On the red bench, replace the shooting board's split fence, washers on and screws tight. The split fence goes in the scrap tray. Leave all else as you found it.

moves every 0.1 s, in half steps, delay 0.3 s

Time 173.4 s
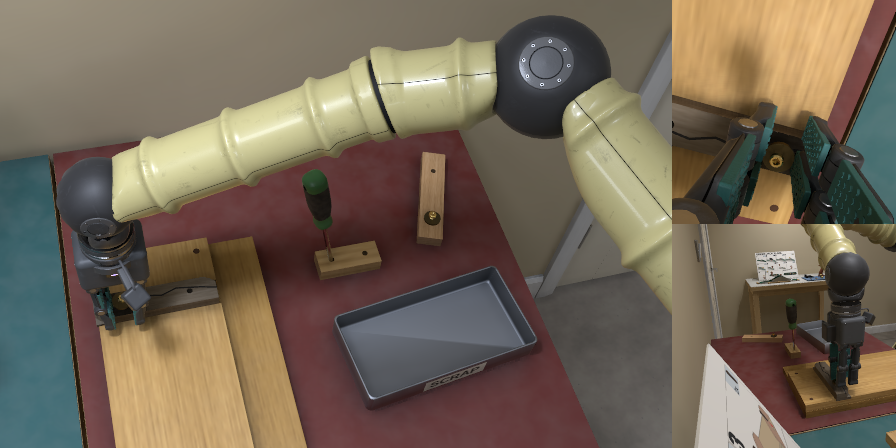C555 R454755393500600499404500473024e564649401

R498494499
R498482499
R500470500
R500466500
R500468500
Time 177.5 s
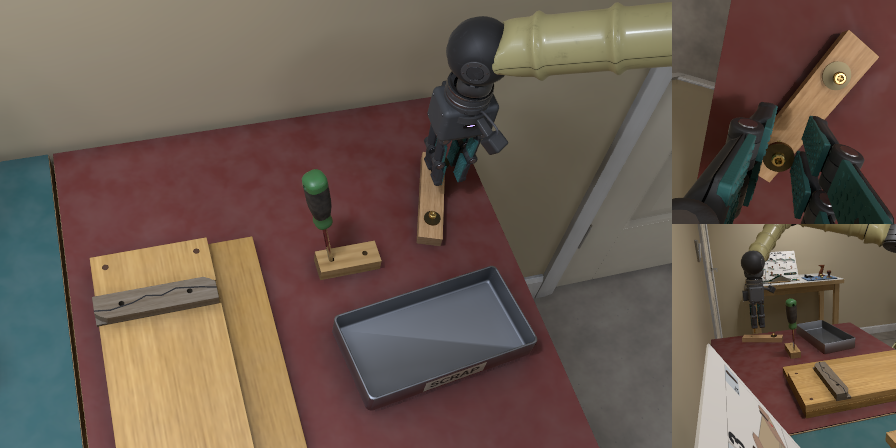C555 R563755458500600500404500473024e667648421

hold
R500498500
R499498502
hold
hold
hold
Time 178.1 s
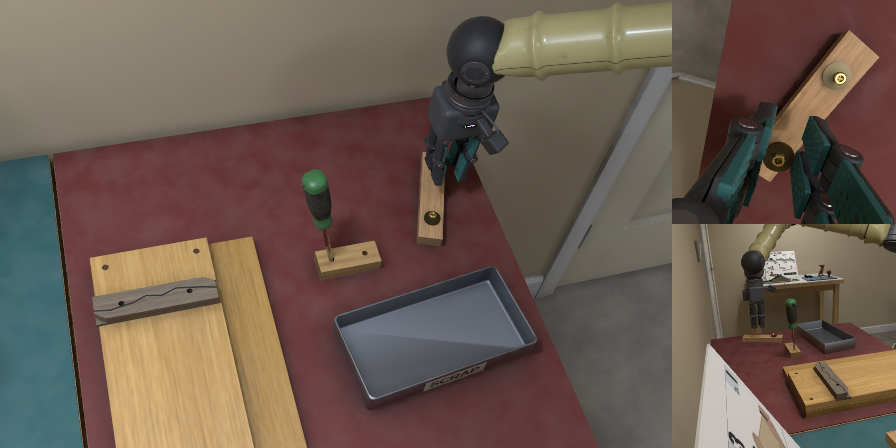C555 R563755458500600500404500473024e667648421

R497504508
R493508517
R494514515
R497516508
R499516502
R500514500
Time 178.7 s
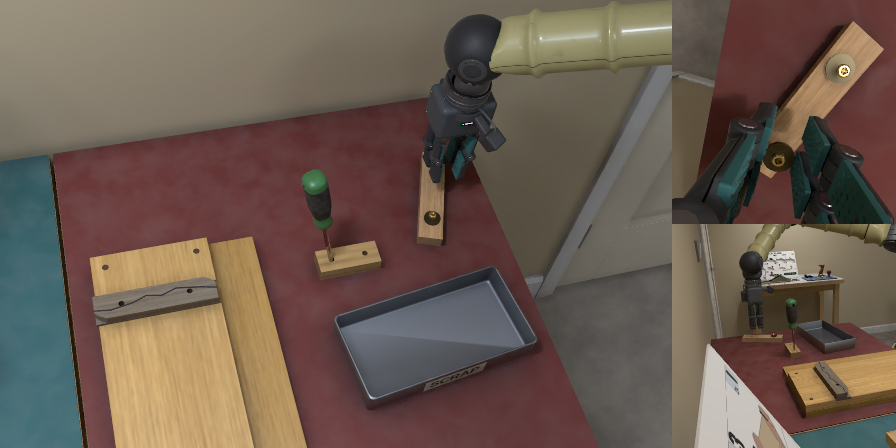C555 R562756460500600500404500473024e665648422

R498510499
hold
hold
hold
hold
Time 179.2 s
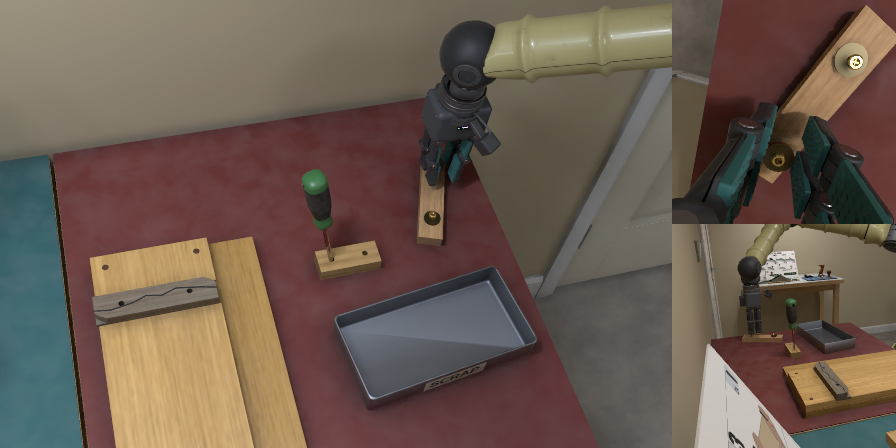C555 R562760461500600500404500473024e663650423

R500512500e503514502
R500524500500502500510e499518504
R501520498500502500508e496506502
Re500500500
hold
hold
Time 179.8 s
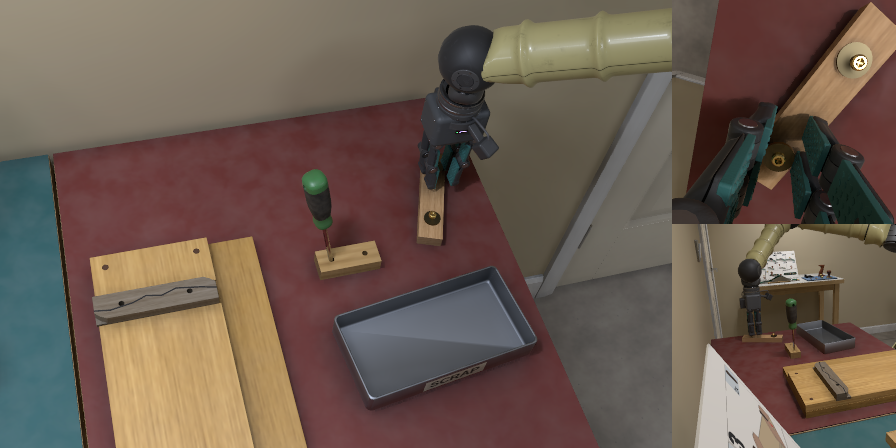C555 R562763461500600500404500474029e663652423

hold
hold
R498484499
R495466497
R477454484500510500500
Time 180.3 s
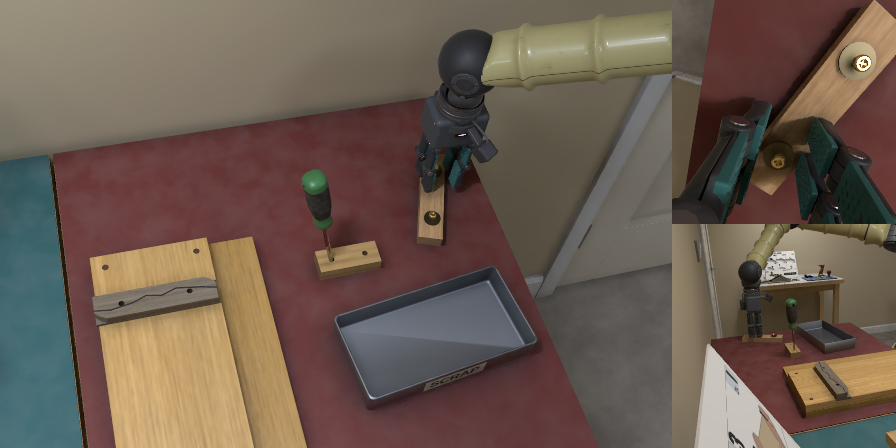C555 R562764461500600500403500474032e663652423

R455452473500522500500
R431460473500530500500
R415474474500534500500e432482506
R406486480500536500500
R406496484497536500500
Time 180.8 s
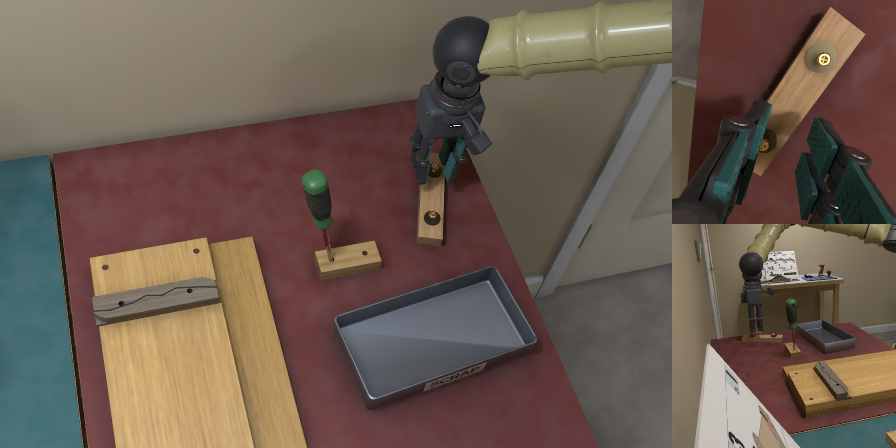C555 R557755458500600500402500482032e661647422

R402496486499534502500
R400496485502534501500e405496499
R401496484502536501500e407500495
R406496484500536500500e410502492
R410496478500536500500
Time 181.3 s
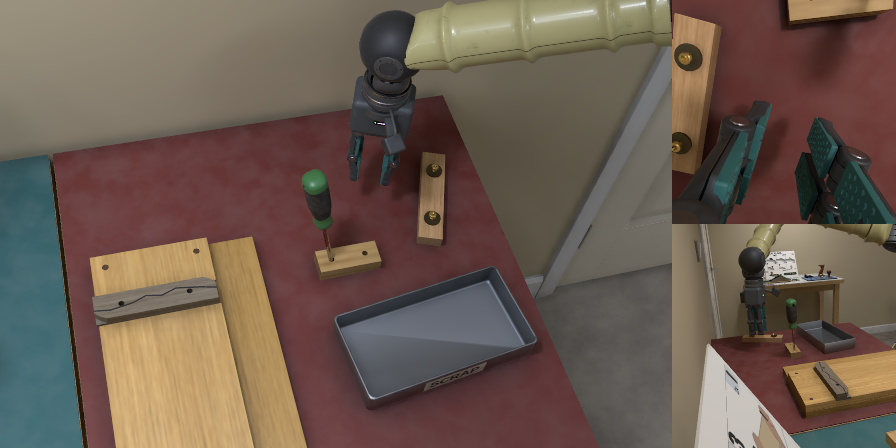C555 R532752453500600500401500516032e637643423

R412498469500536503522
R417496458500534503500
R426494449500534500500e432492481
R431496441500536500500e436490479
R434498433502536501500e439486476
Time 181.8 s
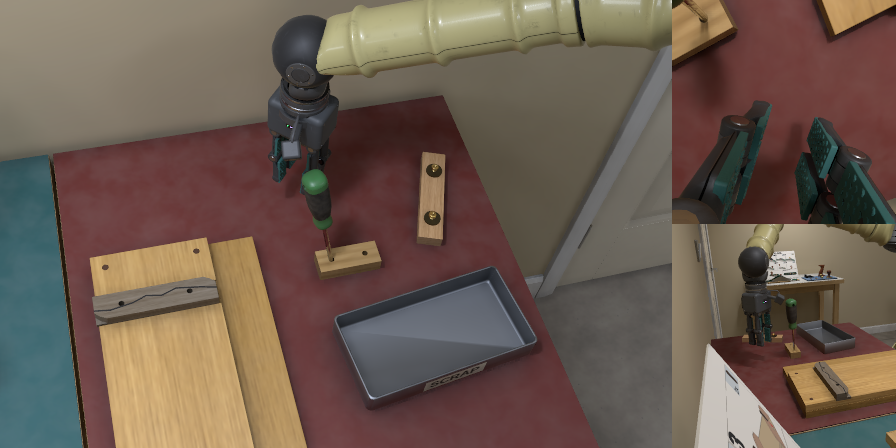C555 R509751448501600500411501546032e612642420

R440498425502536501500e443482474
R443496418499536502500e445478470
R443496418499534502500e443480469
R445496419500534500500e441480465
R443498418500536500500e441482463
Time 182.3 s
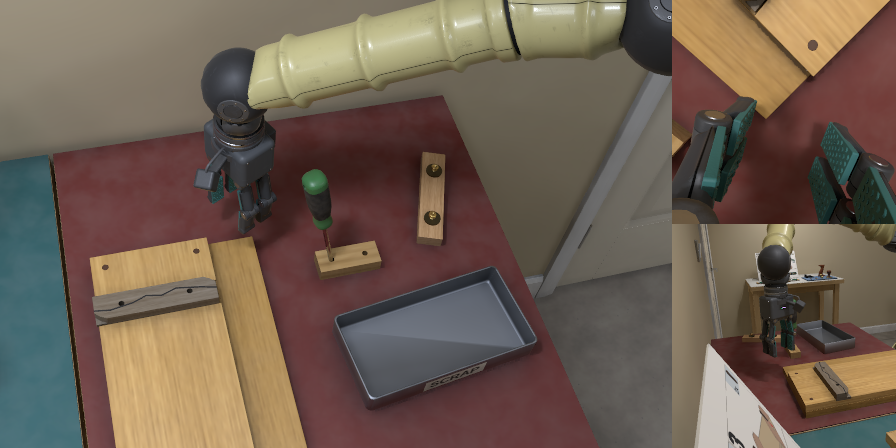C555 R489751432500600500432500573054e594639414

R445498419500536500500e441486463
R453496432500530500500
R466496448499522502500
R483500473499512502500
R496500492
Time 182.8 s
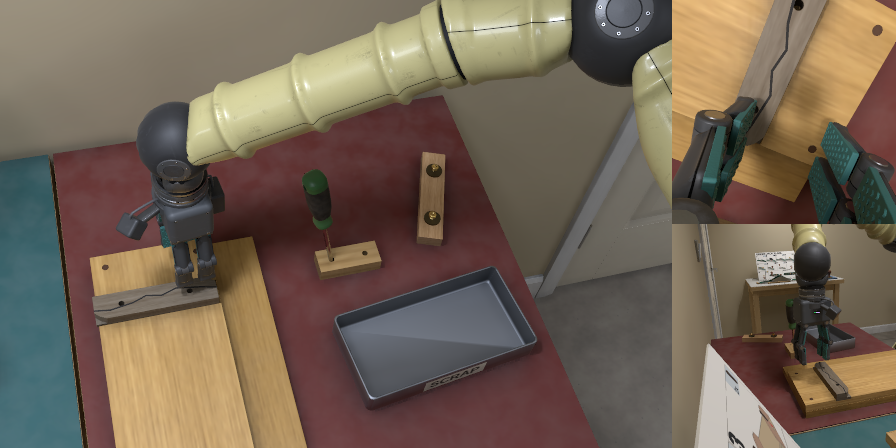C555 R472750408500600500464500593054e577633404

hold
hold
hold
hold
R501500498
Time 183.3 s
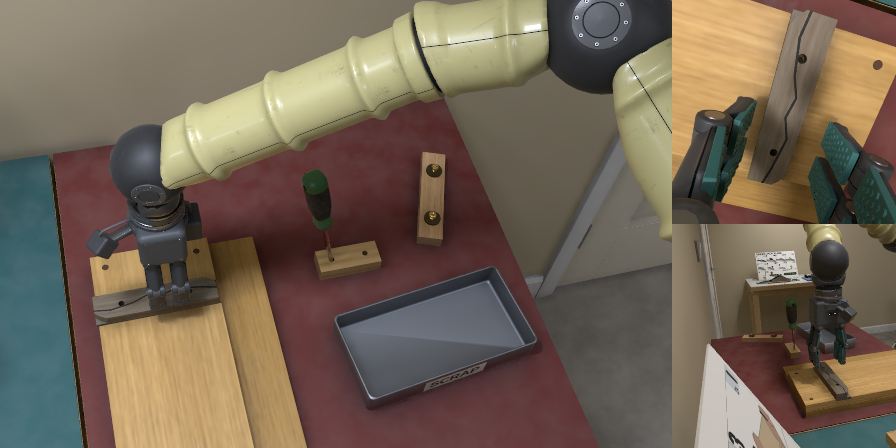C555 R467749401500600500474500597054e572632400

hold
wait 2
R492510497
R485522494
R480532493
R483532496500498500500
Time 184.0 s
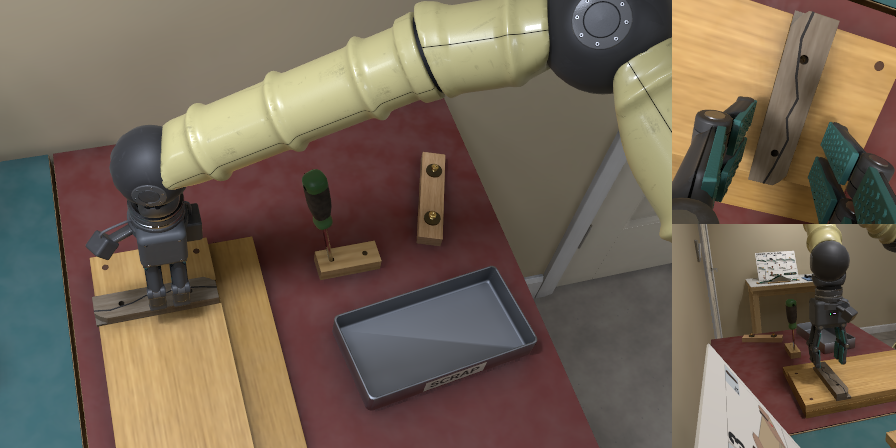C555 R467749400500600500474500597054e572632400

R492532497
R498530499e490522503
R498518499e493516503
Re499506502
hold
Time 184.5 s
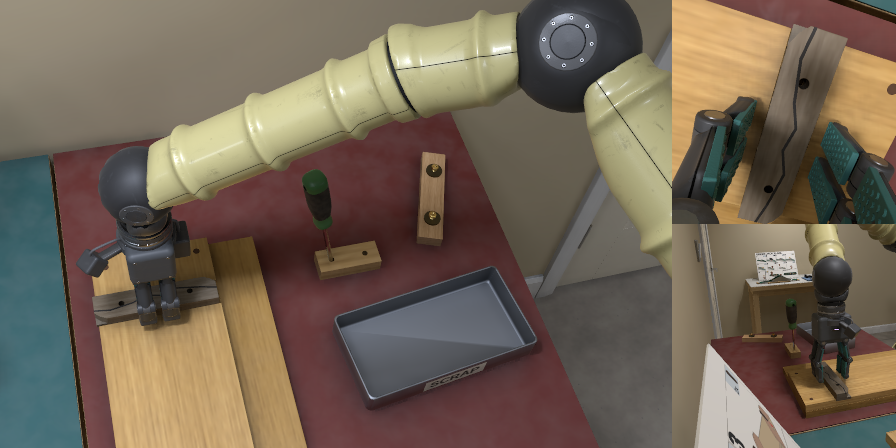C555 R463758399500600500473500596054e567637399

R500498500500500500474
hold
R500500500
hold
hold
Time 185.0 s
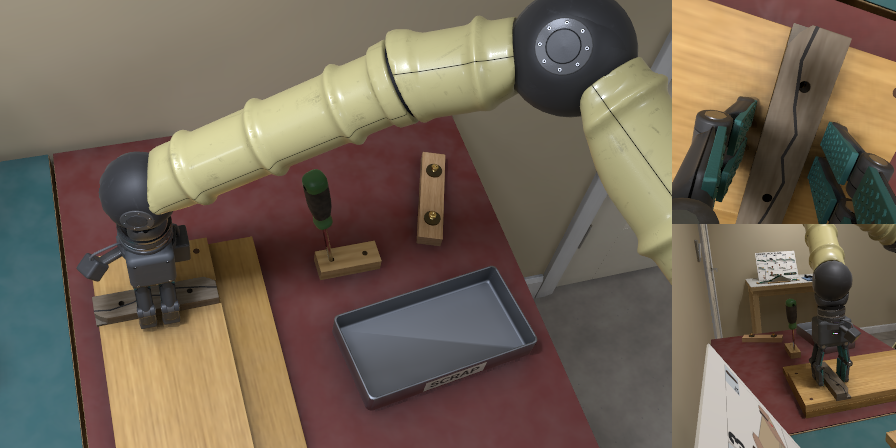C555 R463760399500600500473500596048e566639399

R500492500
R500484500
R501472498500500500490
R501466498
R498466499
R498472499
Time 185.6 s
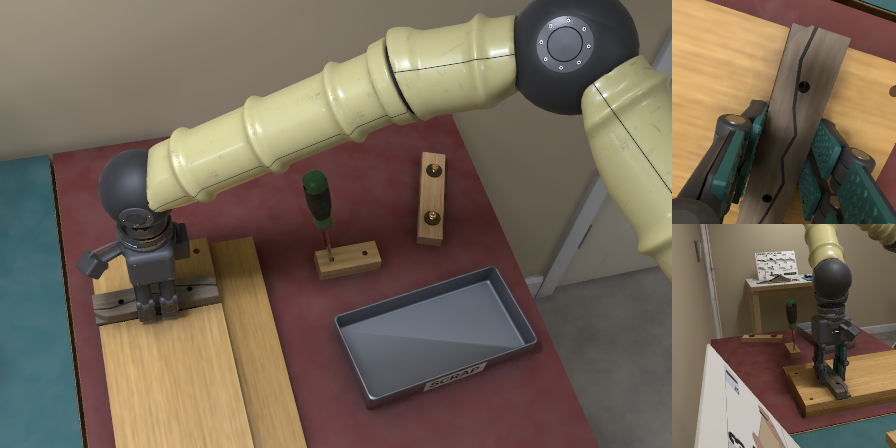C555 R463758399500600500473500596036e567638399

R500484500
hold
hold
hold
R520496497
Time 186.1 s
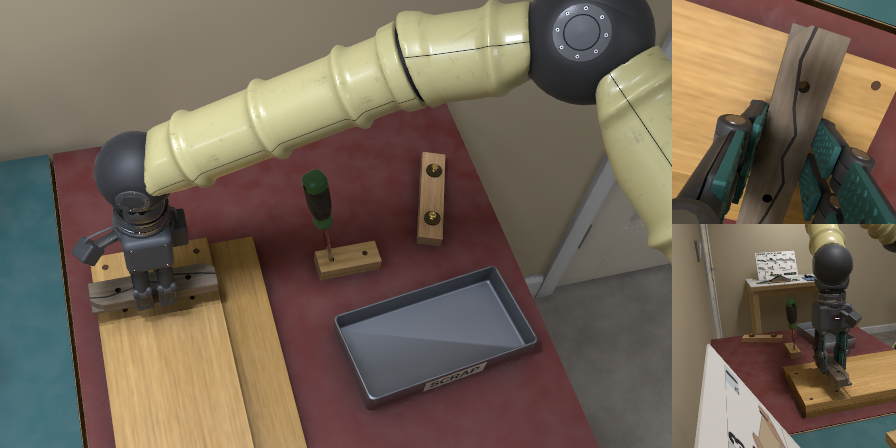C555 R463751399500600500473500596035e568634398

R545496495500498500500e534482514
R575496495e555472522
R595502494500496500500e569466524
R605504494e575464522
R606504492500496497500e575466519
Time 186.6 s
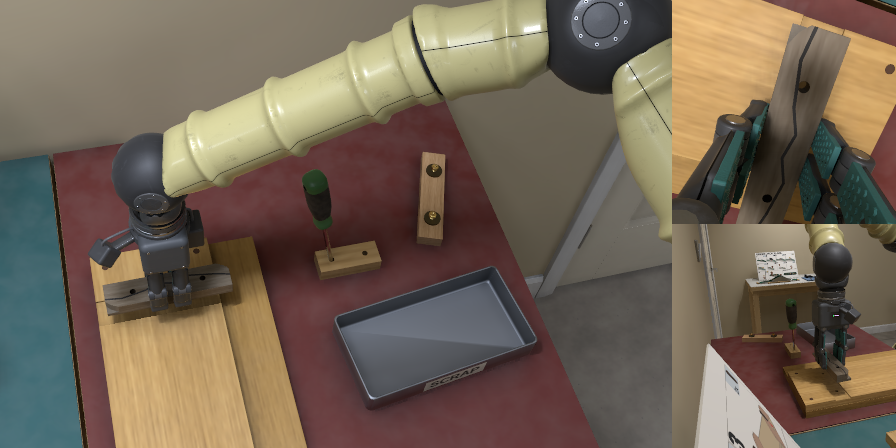C555 R468751399500600500472500596035e572631400

R606502492500496497500e576468517
R606504492498496499500e576470515
R606504492498496499500e577474513
R606502492e578476511
R606504492500496497500e576478510
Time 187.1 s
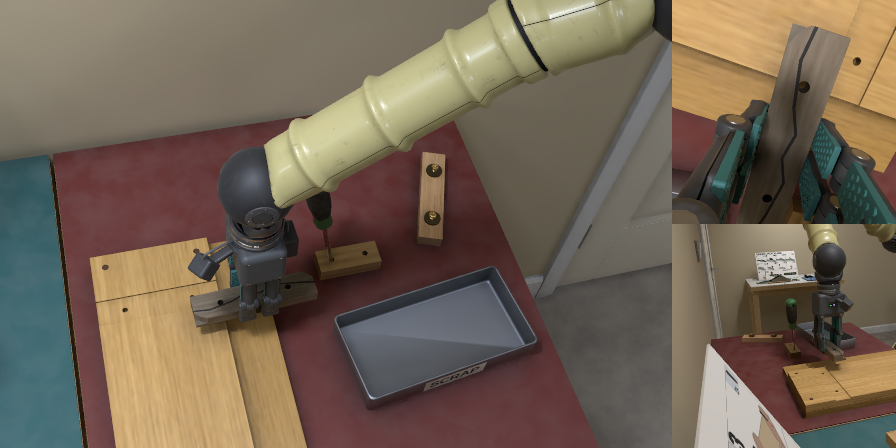C555 R499752397499600501469499595035e592621405

R606506492e579480507
R603504493500496497500e580482505
R605504494e581484504
R605504494500496500500e583486500
R603504493500496500500e584488499
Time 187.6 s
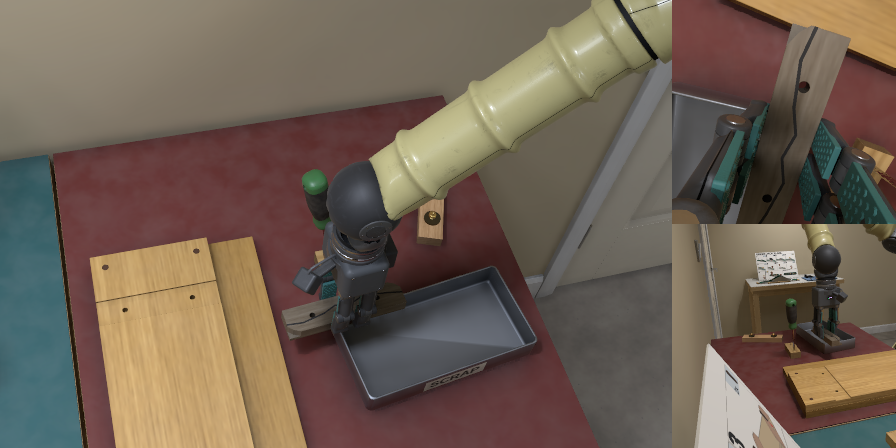C555 R528753395500600500465500594035e614614408

R589502492e573492498
R565502495500498497500e554496497
R534502497e527500497
hold
hold
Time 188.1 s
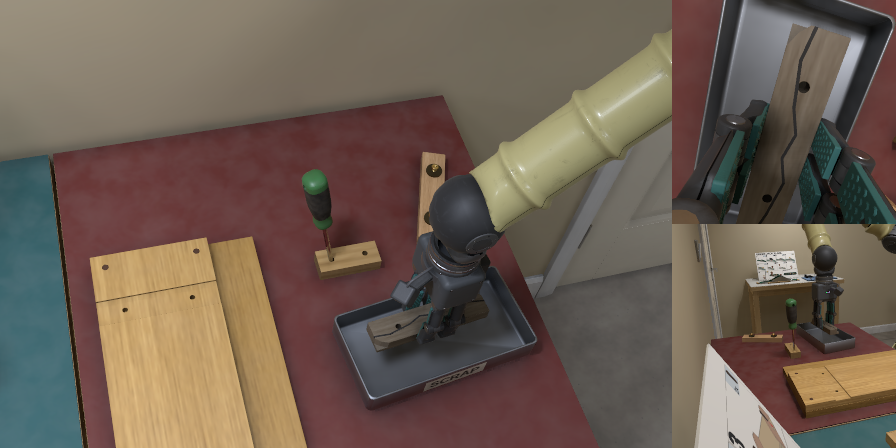C555 R555754393499600500463500593035e638611409

hold
hold
hold
R499498502
R500498503
hold
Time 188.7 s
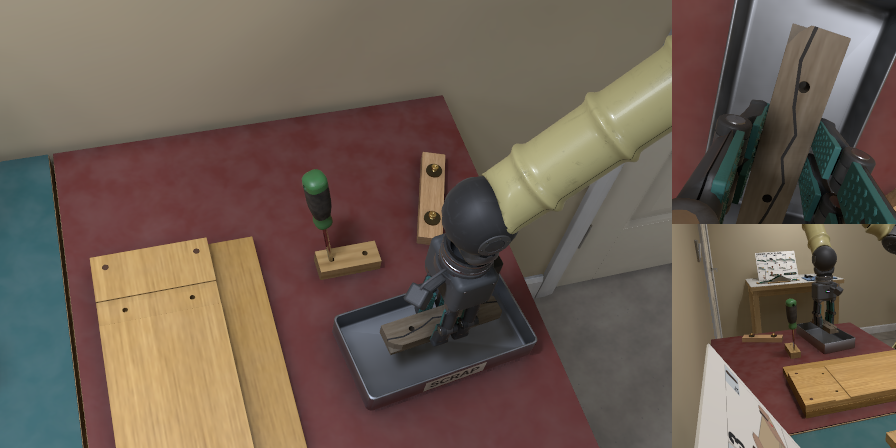C555 R558754393500600500462500593035e641611408

hold
hold
R498518499
R498538499
R497548500e470522515
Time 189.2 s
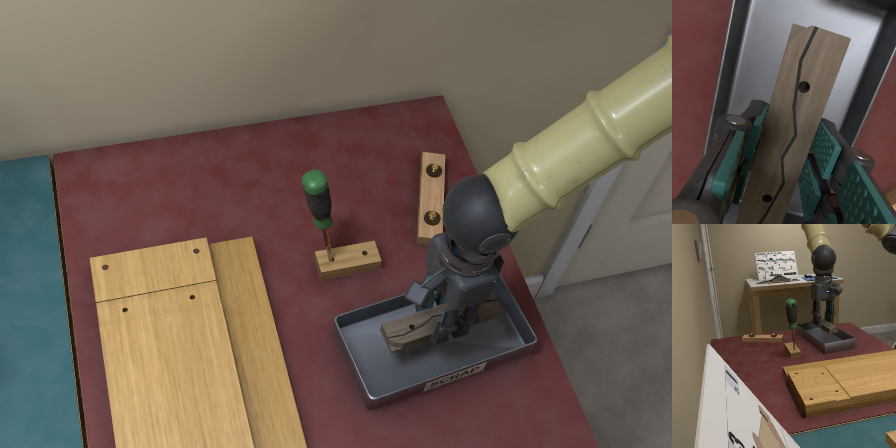C555 R558754394500600500462500593035e642611408

R497546500502500501500e472524515
R501536498e477520511
R501524498500500500512
R498510499
hold
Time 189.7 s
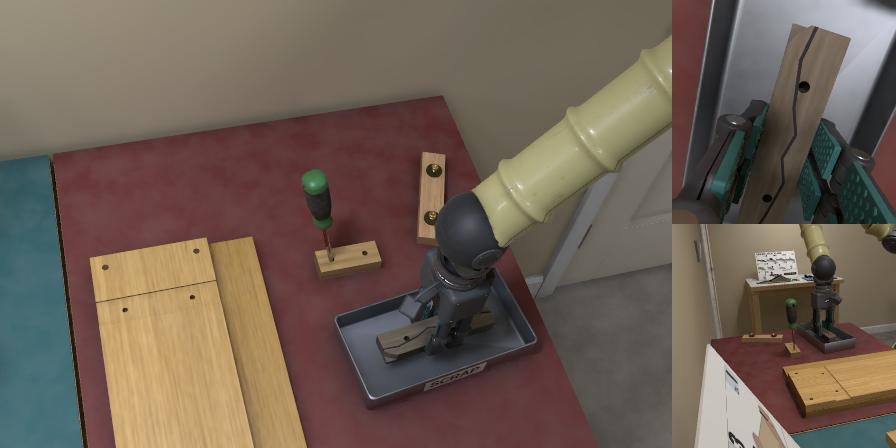C555 R557764394500600500462500593035e635615411

R500502500
hold
hold
hold
R500480500
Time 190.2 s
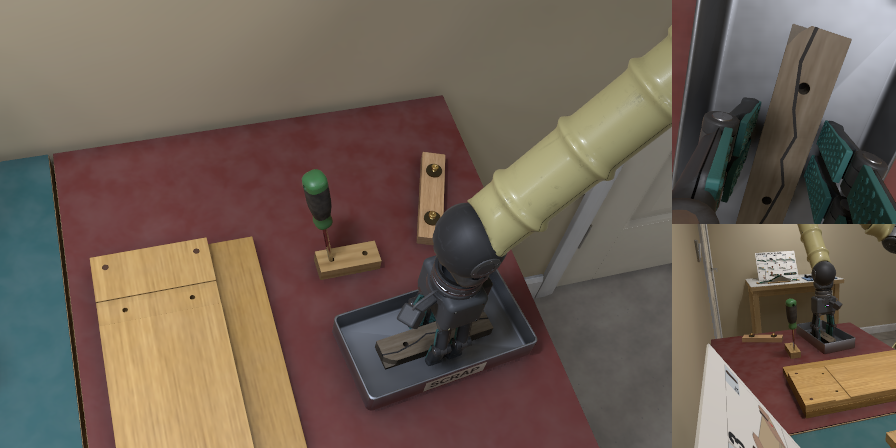C555 R558767394500600500462500593048e633617412

R500458500
R500446507500494500500e537478487
R502444521500488500506e549486490
R502462546500478500500e552502500
R504484567500468500500e545520510
R503498578501464498500e538530515
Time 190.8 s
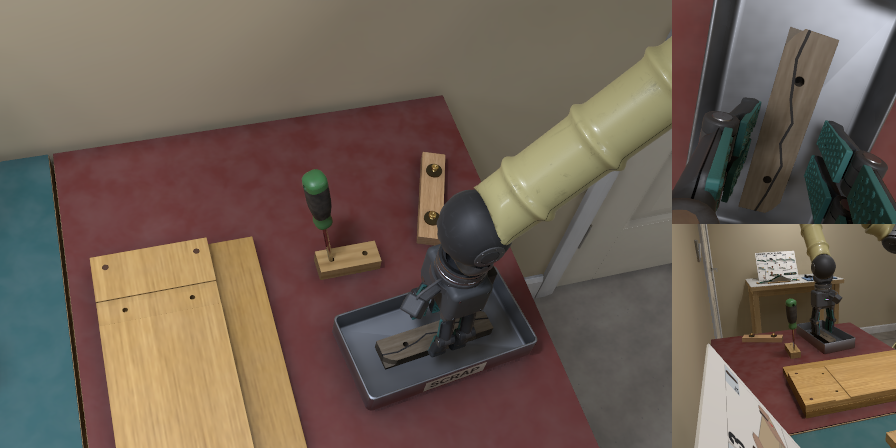C555 R558760394500600500460500592048e638613410

R503502578501464498500
R503502576500466500500
R501502577502466501500
R503502576503464500500e521532512
R504504577501464498500
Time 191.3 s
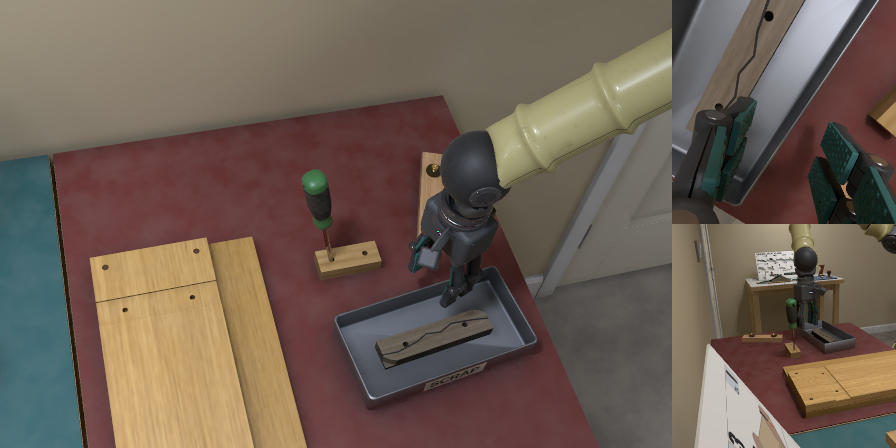C555 R558755412500600500436500577054e650618412

R504504577500464500500
R503502576502464501500
R504502574503466500500
R503502576503466500500e508530513
R503502576502466501500
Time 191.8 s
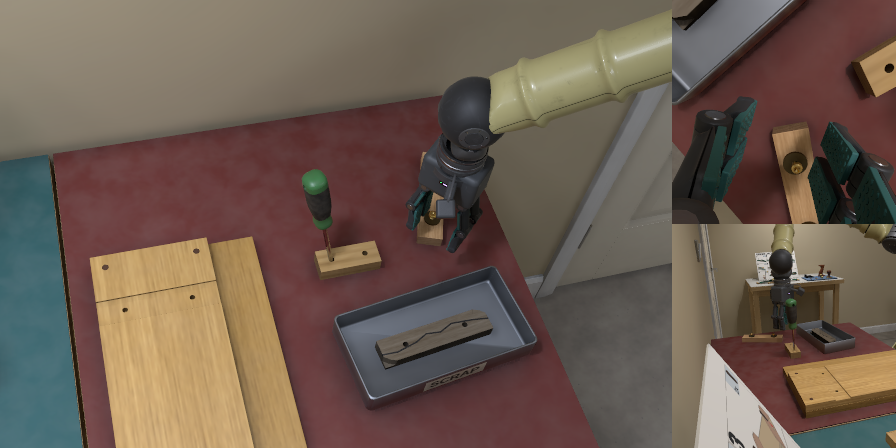C555 R559756434500600499414501551054e656628416

R504504574502466501500
R502502563502470501500
R502500546501478498500
R500498524501488498500
hold
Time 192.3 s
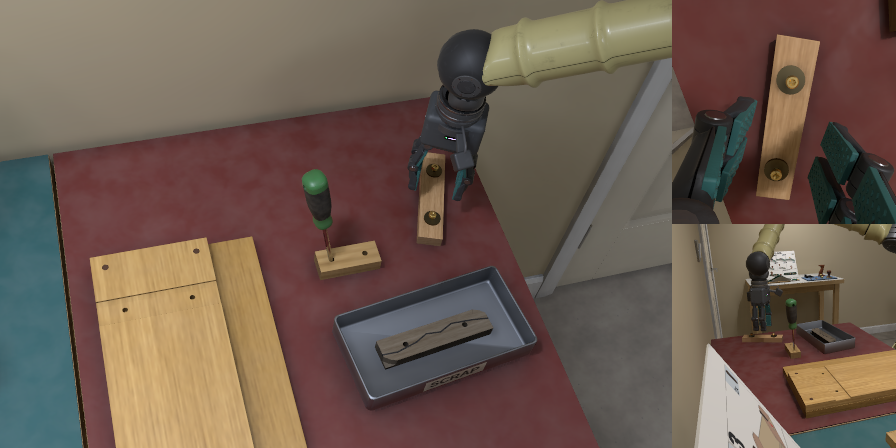C555 R560757455500600500402500519054e657636420

R498500499502500501500
hold
R501500496
R499508487
R497518476
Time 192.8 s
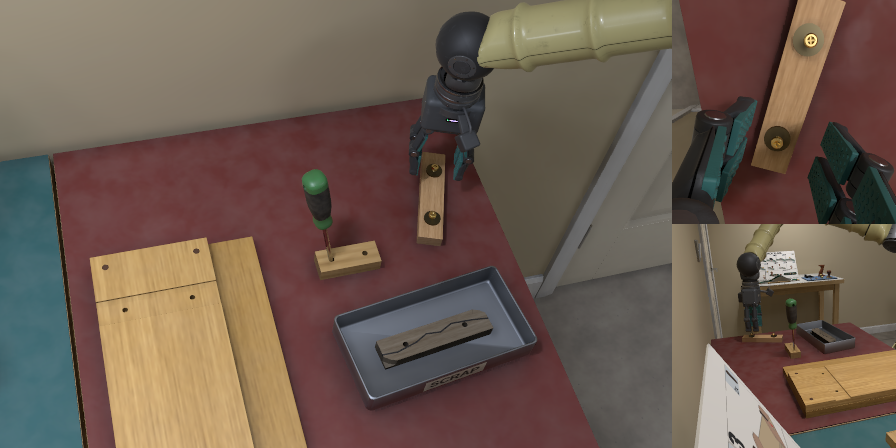C555 R560757461500600500400500509054e656638420

R497528466e499506502
R498532464e498510503
R499536477e494514505
R499532492
R500520497
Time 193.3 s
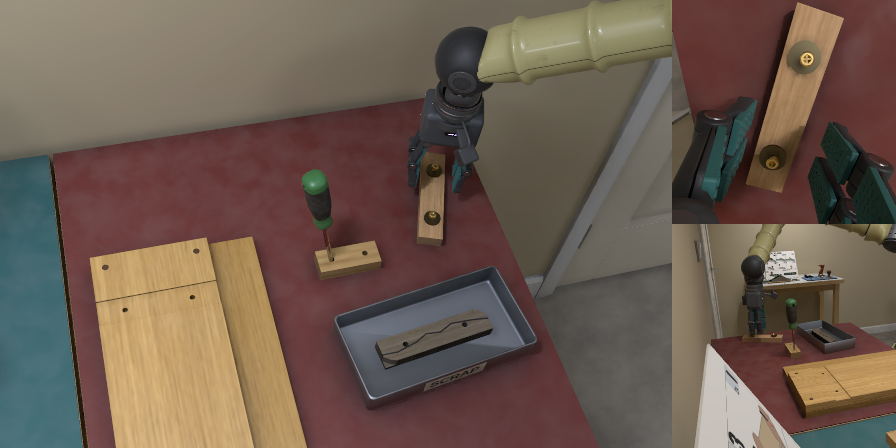C555 R560761457500600500400500509054e656638421

R498506499
hold
R500498497500500500474
hold
R500500500
